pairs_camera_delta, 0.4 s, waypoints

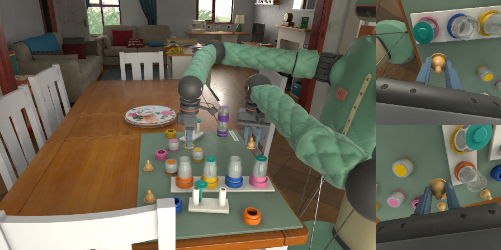R 5 63 1018, -2 92 40, 2 40 -92, 28. L 232 63 998, -2 91 40, -96 -12 24, 28. Base. Camera 1393, 1 -91 -40

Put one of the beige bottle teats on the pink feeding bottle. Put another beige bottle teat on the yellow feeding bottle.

R: position x=+61 y=+14 z=-67 rotation rx=+0.4 ry=-7.1 rz=-3.7 grip=-3 | L: position x=+27 y=+20 z=-52 rotation rx=-0.1 ry=+0.1 rz=-0.2 grip=-4 | base forward=+0 left=+0 turn_left=+0.0
